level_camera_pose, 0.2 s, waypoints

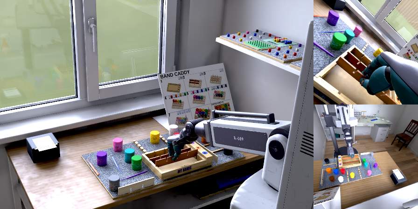R 93 933 1515, -3 100 6, -54 -7 84, 0, tips 15 41 121, 23 53 121, 6 53 123, -8 28 64, -17 31 57. Base. Camera 1000, 1 41 91, 100 -3 0
R523733629497600506446493584000t500500500i500500500m500500500r500500500l500500500 B500500500

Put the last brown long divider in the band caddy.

R523735629t506539474i495479489m497476484r500500499l501499501
